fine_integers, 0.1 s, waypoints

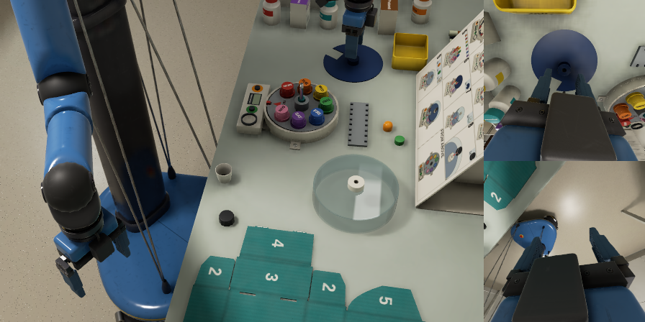R 411 -442 144, 0 0 -100, 0 -100 0, 94. L 352 425 54, 0 0 -100, 34 -94 0, 48. Base. Camera 1046 -717 1113, -47 48 -75, 75 66 -5
41131,-44191,14405,-31414,13,-8,9400,35169,42495,5398,30935,5450,11,4848,0,0,0

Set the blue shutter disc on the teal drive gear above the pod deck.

41151,-44180,14399,-31416,12,-8,9400,35246,42644,3862,30963,5438,54,4848,7,-23,-4
